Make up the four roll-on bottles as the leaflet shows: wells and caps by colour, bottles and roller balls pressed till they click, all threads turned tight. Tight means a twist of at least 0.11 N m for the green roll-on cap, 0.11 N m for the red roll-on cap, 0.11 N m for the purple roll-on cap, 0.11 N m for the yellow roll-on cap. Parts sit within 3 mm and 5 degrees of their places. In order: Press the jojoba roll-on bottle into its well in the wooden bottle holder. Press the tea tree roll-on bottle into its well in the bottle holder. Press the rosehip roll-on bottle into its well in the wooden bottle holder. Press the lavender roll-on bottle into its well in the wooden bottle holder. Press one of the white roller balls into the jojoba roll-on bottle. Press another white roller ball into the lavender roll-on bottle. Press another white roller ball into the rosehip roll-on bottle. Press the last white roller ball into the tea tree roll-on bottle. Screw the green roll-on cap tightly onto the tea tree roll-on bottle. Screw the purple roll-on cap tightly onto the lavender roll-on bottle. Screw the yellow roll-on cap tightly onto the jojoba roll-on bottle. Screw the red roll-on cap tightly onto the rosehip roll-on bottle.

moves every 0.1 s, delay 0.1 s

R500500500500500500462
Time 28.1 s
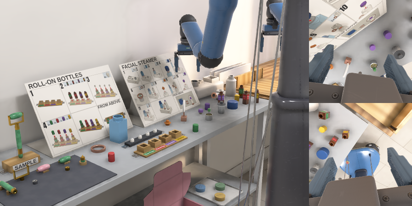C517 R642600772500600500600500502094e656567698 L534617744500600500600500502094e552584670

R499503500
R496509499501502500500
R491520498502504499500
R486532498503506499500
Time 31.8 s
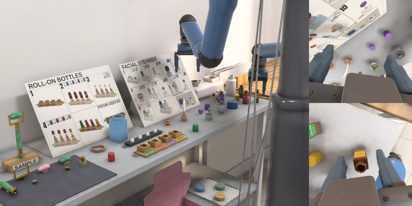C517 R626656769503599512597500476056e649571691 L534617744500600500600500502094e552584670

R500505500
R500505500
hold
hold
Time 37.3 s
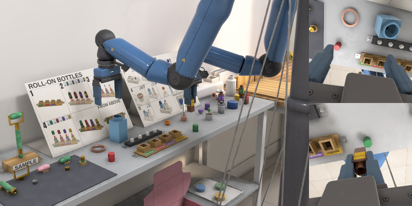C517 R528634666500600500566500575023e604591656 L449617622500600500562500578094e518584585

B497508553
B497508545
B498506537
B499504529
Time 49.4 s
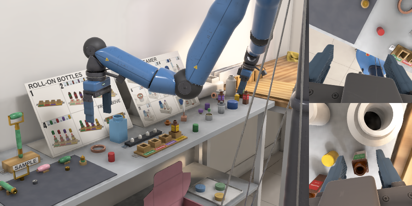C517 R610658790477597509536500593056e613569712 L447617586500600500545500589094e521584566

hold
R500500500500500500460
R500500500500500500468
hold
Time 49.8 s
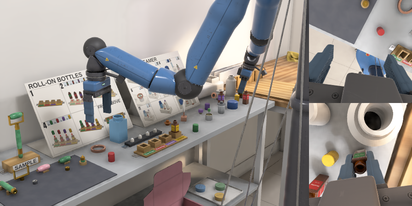C517 R610658790477597509536500593023e613569713 L447617585500600500545500589094e521584566

R500499500
R500493500
R500486499
R498483495
R496481490
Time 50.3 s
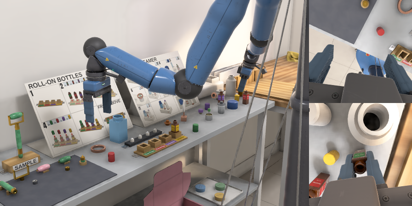C517 R610654790477597509536500593023e612572709 L447617586500600500545500589094e521584566

R491477480499501500500
R486473470499502500500
R481471461499503500500
R477471455498503500500
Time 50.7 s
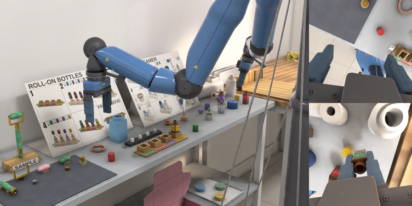C517 R605643780478597509539500592023e609582693 L447617586500600500545500589094e521584566

R474474451498503499500
R471477451498503499500
R468482451498503500500
R465486451498503500500
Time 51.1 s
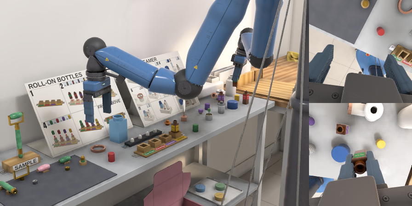C517 R593632759480598508543501590023e605589673 L447617585500600500545500589094e521584566

R463491452498503499500
R462495452498503499500
R461498453499503499500
R461500453499503499500
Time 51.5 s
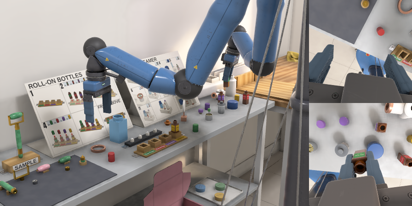C517 R577628738482598507548502588023e604591656 L447617586500600500545500589094e521584566

R460501453499503500500
R459502454499503500500
R460503454500503500500
R460503454500504500500
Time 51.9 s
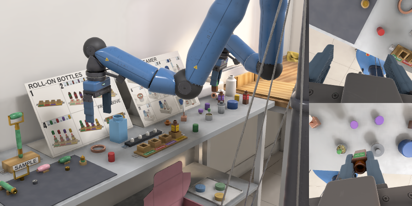C517 R560629718484598508552502586023e610591646 L447617585500600500545500589094e521584566

R460502452500504500500
R461500452500503500500
R462499452500503500500
R462498452500503501500
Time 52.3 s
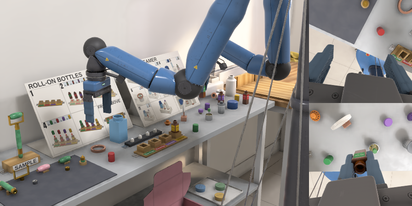C517 R543629698486598510557500582023e615591647 L447617585500600500545500589094e521584566

R462498451500503501500
R463499450500503501500
R463500450501503501500
R463500450501503501500
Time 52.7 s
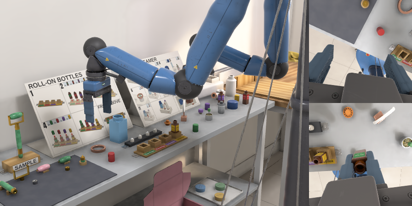C517 R528628677485598512561499580023e610591652 L447617586500600500545500589094e521584566

R462502450500503501500
R462505450500502501500
R462507450500502502500
R462509450500502502500
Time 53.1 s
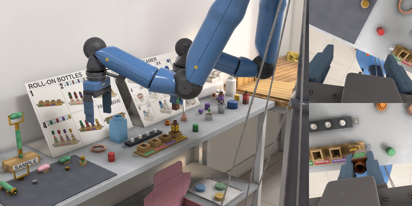C517 R512629655485598515564498577023e596591652 L447617585500600500545500589094e521584566

R462512451500502502500
R461514452500502502500
R463517454500502501500
R465520456500501501500
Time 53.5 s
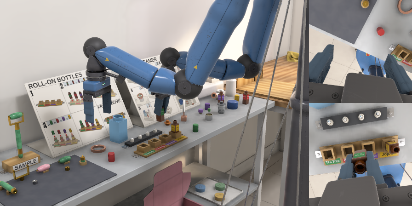C517 R496635635483597516567499575023e580588646 L447617585500600500545500589094e521584566

R470523463500501502500
R478524472
R487521483
R494515492
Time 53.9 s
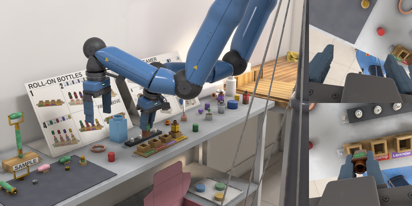C517 R484645621482597517568499573023e569583639 L447617585500600500545500589094e521584566

R498508497
hold
hold
R500500500
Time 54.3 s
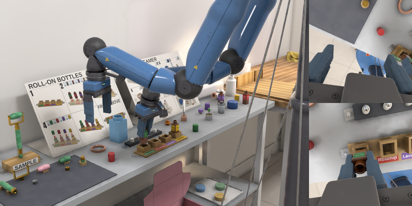C517 R483648620482597517568500574023e568582639 L447617586500600500545500589094e521584566

hold
R500502500
R500504500
R500506500
R500508500
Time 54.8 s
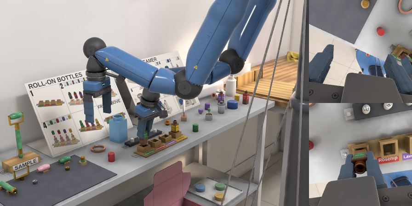C517 R483649620482597517568500574023e568582639 L447617585500600500545500589094e521584566

R500509500
R500509500
R500510500
R500510500
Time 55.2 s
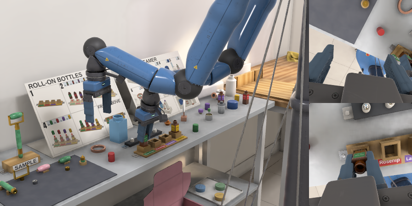C517 R483654620482597517568500574023e567582638 L447617585500600500545500589094e521584566

R500509500
R500508500
R501510500
R501512500
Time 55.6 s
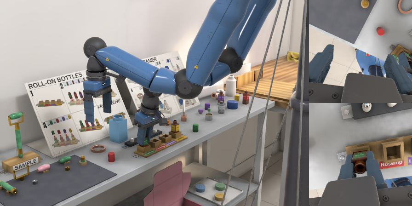C517 R483656620482597517568500573023e566581638 L448617586500600500545500589094e521583566

R500512500
hold
R500510500
R500506500
